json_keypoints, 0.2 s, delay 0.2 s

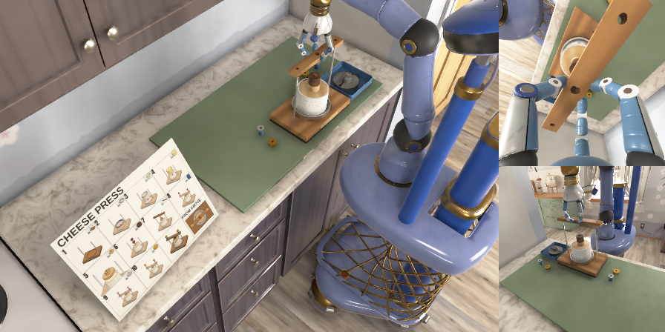R 448 6 284, -1 1 -100, 100 0 -1, 35, tips 0 -33 147, 19 12 144, -19 12 144. Base. Camera -229 1039 1231, 43 -45 -78, -74 -68 -1
{"arm": {"points": [449.4, 4.4, 404.2, 420.1, 6.1, 284.6, 475.6, 5.9, 283.9], "thumb": [0.0, -33.0, 146.8], "index": [18.7, 11.7, 144.4], "middle": [-18.9, 11.5, 144.2]}, "base": [0.0, 0.0, 0.000]}

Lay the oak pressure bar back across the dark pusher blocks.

{"arm": {"points": [448.8, 3.2, 398.2, 426.3, 4.2, 278.6, 466.6, 4.1, 277.9], "thumb": [0.0, -17.1, 141.7], "index": [20.5, 2.6, 143.2], "middle": [-20.8, 3.4, 143.1]}, "base": [0.1, 0.1, 0.000]}
